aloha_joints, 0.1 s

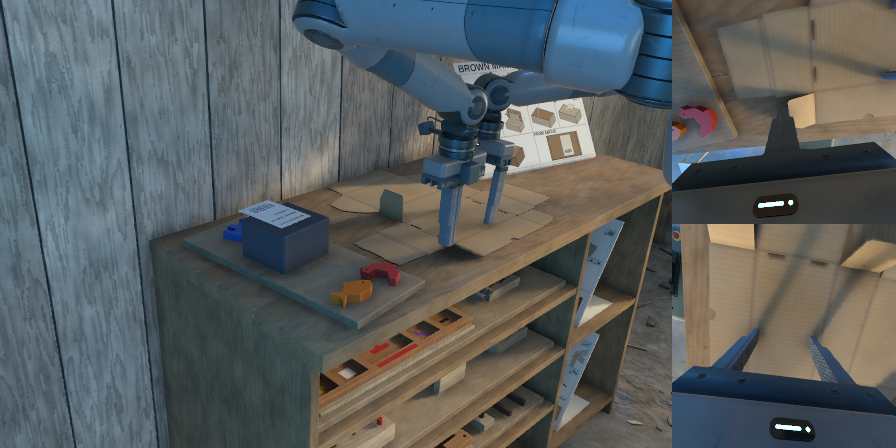R joints 70 23 -89 88 75 -76 -34, 610 -52 16, -2 12 -99, 99 16 0, 91. L joints 94 27 -124 116 79 -61 100, 489 130 43, -1 2 -100, 16 -99 -2, 0. Torso joints 753. Base. Camera -346 960 583, 75 -52 -41, -56 -83 3
[1.644, 0.475, -2.167, 2.031, 1.370, -1.062, 1.749, 0.00, 1.214, 0.403, -1.551, 1.542, 1.315, -1.335, -0.585, 0.71, 0.753, 0.000, 0.000, 0.000]

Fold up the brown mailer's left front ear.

[1.650, 0.565, -2.168, 2.079, 1.325, -0.988, 1.722, 0.00, 1.196, 0.398, -1.554, 1.525, 1.311, -1.315, -0.597, 0.71, 0.754, 0.000, 0.000, -0.001]
